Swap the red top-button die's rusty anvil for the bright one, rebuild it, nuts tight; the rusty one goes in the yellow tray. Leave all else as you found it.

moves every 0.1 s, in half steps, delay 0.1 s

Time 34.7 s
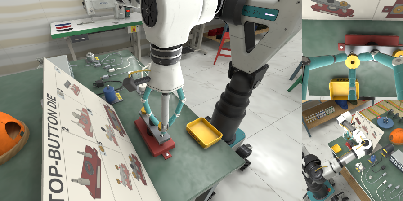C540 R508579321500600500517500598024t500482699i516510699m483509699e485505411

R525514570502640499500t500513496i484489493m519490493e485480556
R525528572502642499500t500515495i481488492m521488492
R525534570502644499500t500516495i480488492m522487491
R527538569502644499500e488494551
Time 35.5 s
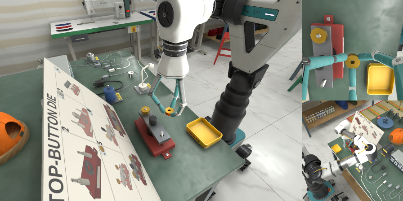C540 R516589343499600500598500479023t500482699i516509699m484509699e482502428

R517562545501636498500
R513564531502622499500
R509558518500586500500
R504544507t500512496i485491494m516490494
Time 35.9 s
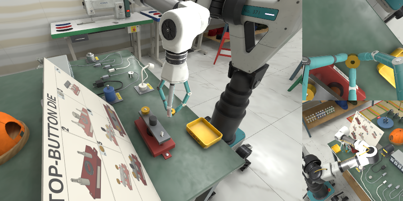C540 R518598350500600500563500422023t500482699i516509699m484509699e481504431

R503526503t500504499i495497498m505497498
R502514499t500499500i501500500m499500500
Rt500499500i501501500m499501500
Rt500498500i501501500m499501500
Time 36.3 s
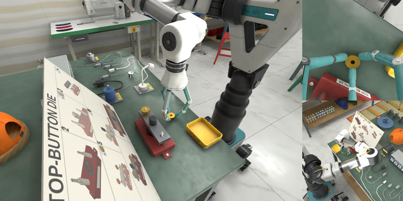C540 R518604351500600500546500411026t500481699i517510699m483509699e480508431

Rt500498500i502501500m498501500
Rt500495500i504502500m496502500
Rm496502500
Rm497502500
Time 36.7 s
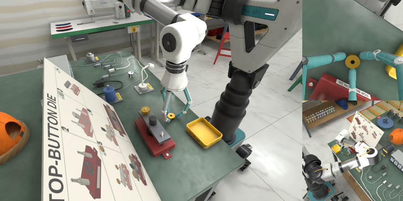C540 R518604351500600500546500411034t500476699i520512699m479511699e480508431

R502488499500526500500m500501500
R502470499500568500500e502480508
R499446498500610500500e506460513
R498428499500632500500t500500501i500500501
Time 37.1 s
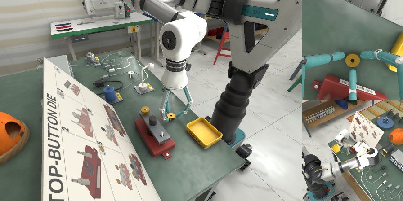C540 R518602351500600500527500404037t500475699i522512699m478513699e480507431

R491420497500640500500
R484418494500642500500e513444517
R472422490502644499500
R460428485502644499500
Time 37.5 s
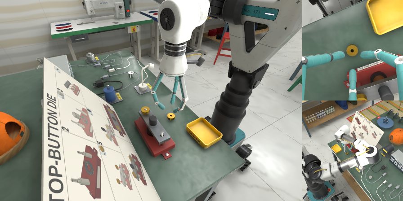C540 R515588350500600500441499419037t500475700i522512700m479513699e483496434

R448444480500644500500e513460509
R437462477500644500500e511466509
R428478473500644500500e510474499
R426490474500642500500e507484496
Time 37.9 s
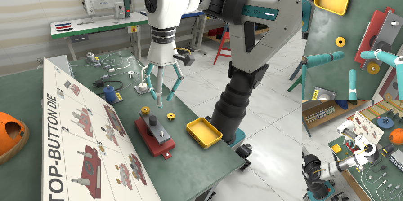C540 R507581347500600500402500478037t500475700i522512700m479513699e484491434

R432506476500634500500e505492488
R449522482501618502500
R467534489499590502500
R486540494499554502500
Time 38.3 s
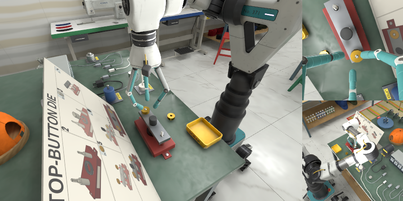C540 R496582344501600500413500550037t500475700i522512700m479513699e486488433

R497536497t500506500i495497500m504497501
R502522499500506500500
R504508499500498500500t500506500i495497500m504497500
Rt500504499i496498499m504497499
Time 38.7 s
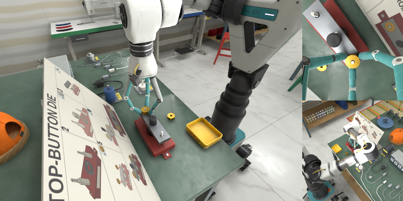C540 R494588343500600500423500564028t500480700i518510700m482510700e485490432

Rt500510496i487493495m512493495
Rt500515494i481489492m519489492
Rt500513496i483489494m517491494
Rt500515495i480487492m520489492
R502496501500492500500t500518494i477485490m523488490
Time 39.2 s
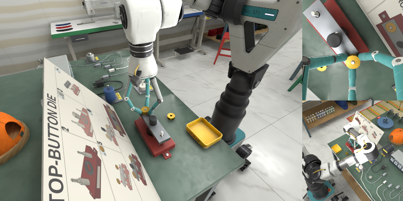C540 R494588343500600500422500563024t500482699i516510699m484509699e485491431

R502496499500450500500e497508503
R502496499501402502500m523488491
R502496499501364502500
R502496499500350500500e488530508
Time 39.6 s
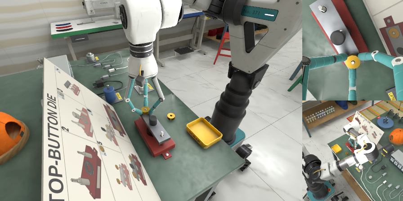C540 R494588343500600500410500544024t500482699i516509699m484509699e484491432

R502496499500344500500
R502496499500344500500t500520493i473484488m527486489e490526509
R502498499500342500500t500523492i470482486m530484487
R502496499500342500500t500526490i467480484m533482485e493522504
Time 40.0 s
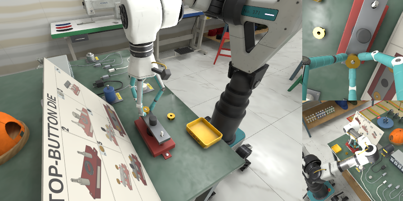C540 R494588343500600500414500450023t500482699i516509699m484509699e482497433

R502496499500342500500m532483485
R502496499500344500500t500525490i468480484
R502496499501344502500t500525491e493524504
R504496499501344502500
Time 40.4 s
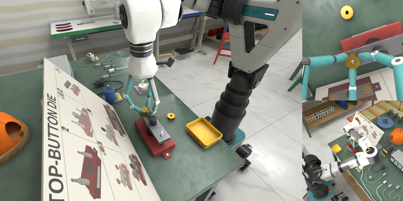C540 R494588344500600500475500403023t500483698i516509699m484509699e481500433

R504496499501342502500e496516501
R504496499500342500500
R504496499500342500500
R504496499500344500500e495522504
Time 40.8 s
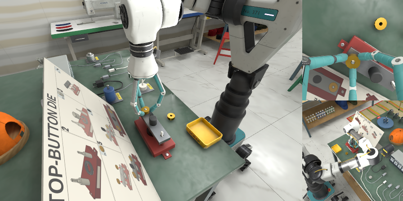C540 R494588344500600500568500427023t500483698i516509699m484509699e480504434

R504496499500344500500
R504496499500344500500e497514503
R504496499501342502500
R504496501501342502500i467480484m532482485e497516503
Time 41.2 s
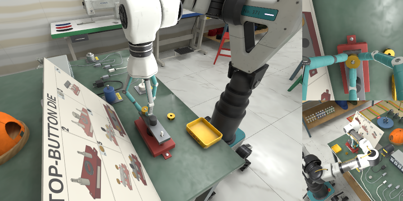C540 R494588343500600500600500496023t500483698i516509699m485509699e480507434

R504496501501342502500
R504496501500344500500e497512505
R504496501500346500500
R504496501500354500500t500519494i475485489m525487490
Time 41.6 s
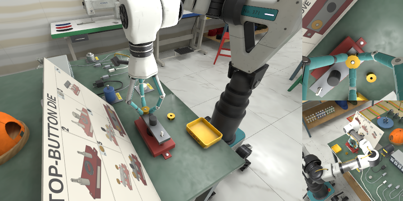C540 R494588343500600500556500583023t500483698i516509699m484509699e479509434

R504496501500394500500t500507498i491495497m509495497
R502496501500438500500t500499500i501500500m499500500
Rt500499500i501501500m499501500
Rt500499500i501501500m499501500
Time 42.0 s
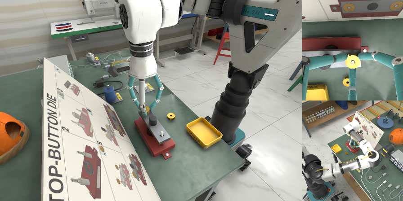C540 R494588343500600500502500600027t500480699i517510699m483509699e479511434

Rt500499500i501501500m499501500
Rt500498500i502501500m498502500
hold
hold
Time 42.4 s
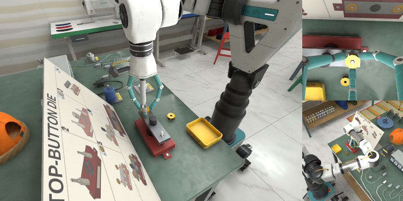C540 R494588344500600500501500600031t500478699i519511699m481511699e479511434

R504498499500550500500t500499500i502501500m499501500e501494502
R504496499500600500500t500498500m499501500
R504496499500640500500e502484501
R504494499500652500500m499500500
